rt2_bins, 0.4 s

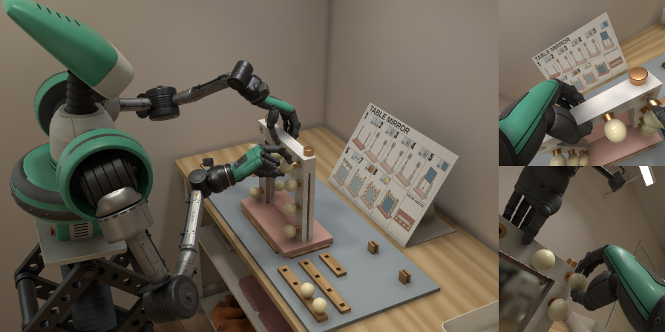R 502 -114 287, 89 -23 -40, 39 -9 92, 26, tips 16 26 124, 24 67 125, 6 67 125, -10 43 56, -22 42 51. L 562 -1 301, 0 -19 -98, -100 0 0, 30, tips 16 -28 123, 21 -73 126, 4 -73 127, -12 -74 122, -27 -74 109. Base. Camera -106 -1275 1026, 35 80 -49, 91 -41 -2

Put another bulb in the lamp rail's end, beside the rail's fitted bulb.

0 134 128 128 128 128 128 224 128 128 128 128 128 128 128 128 128 128 128 128 128 128 128 128 128 128 128 128 128 214 128 128 128 128 128 128 128 128 128 128 128 128 128 128 128 128 128 128
